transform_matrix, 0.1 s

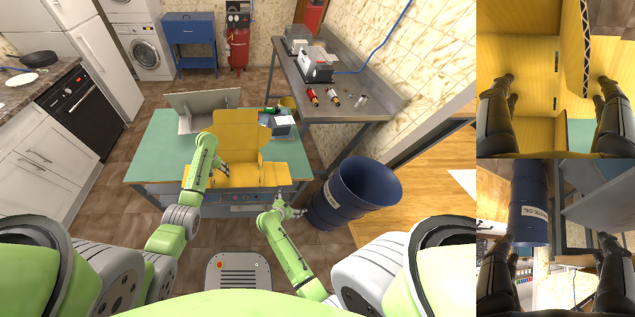R 394 -271 767, 55 -61 -57, 75 67 0, 126, tips 18 -74 147, 18 74 147, -18 74 146, -18 -74 147. L 531 126 825, 1 0 -100, -4 100 0, 126, tips 18 74 146, 18 -74 147, -18 -73 146, -18 74 147. Base. Head 0 54. Camera 98 -2 1560, 58 0 -81, 0 -100 0
right matrix: -0.381 0.746 0.547 0.394 0.430 0.666 -0.609 -0.271 -0.819 0.003 -0.574 0.767; gripper: 0.126; thumb: 0.018 -0.074 0.147; index: 0.018 0.074 0.147; middle: -0.018 0.074 0.146; ring: -0.018 -0.074 0.147
left matrix: -0.999 -0.042 0.008 0.531 -0.042 0.999 -0.001 0.126 -0.008 -0.001 -1.000 0.825; gripper: 0.126; thumb: 0.018 0.074 0.146; index: 0.018 -0.074 0.147; middle: -0.018 -0.073 0.146; ring: -0.018 0.074 0.147
base: 0.000 0.000 0.000
head: 0.001 0.949

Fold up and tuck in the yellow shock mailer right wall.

right matrix: -0.383 0.745 0.546 0.419 0.430 0.667 -0.609 -0.269 -0.818 0.001 -0.575 0.765; index: 0.018 0.074 0.146; ring: -0.018 -0.075 0.147
left matrix: -0.999 -0.042 0.003 0.528 -0.042 0.999 0.000 0.127 -0.003 0.000 -1.000 0.809; gripper: 0.117; thumb: 0.017 0.065 0.150; index: 0.018 -0.059 0.151; middle: -0.018 -0.070 0.148; ring: -0.018 0.071 0.148
